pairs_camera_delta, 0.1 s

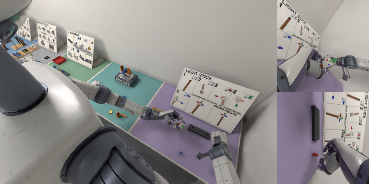R 487 295 729, 71 45 54, -2 -76 65, 13, tips 17 28 106, 18 67 108, 7 44 74, -10 40 66, -21 39 60. L 246 190 724, 62 62 -48, -73 68 -6, 15, tips 15 -24 124, 15 -65 126, 7 -44 66, -10 -42 58, -22 -41 53. Base. Camera 810, -5 -65 -76

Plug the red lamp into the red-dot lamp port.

R: position x=+2 y=+5 z=+5 rotation rx=+0.0 ry=+0.1 rz=+0.0 thumb thumb_x=+0 thumb_y=+0 thumb_z=+0 middle middle_x=+0 middle_y=+0 middle_z=+0 ring ring_x=+0 ring_y=+0 ring_z=+0 little little_x=-1 little_y=+0 little_z=+0 | L: position x=+0 y=+0 z=+0 grip=-15 thumb thumb_x=+0 thumb_y=-6 thumb_z=-1 index index_x=+1 index_y=+6 index_z=-1 middle middle_x=+0 middle_y=-1 middle_z=+0 ring ring_x=+0 ring_y=+0 ring_z=-1 little little_x=+0 little_y=-1 little_z=+0
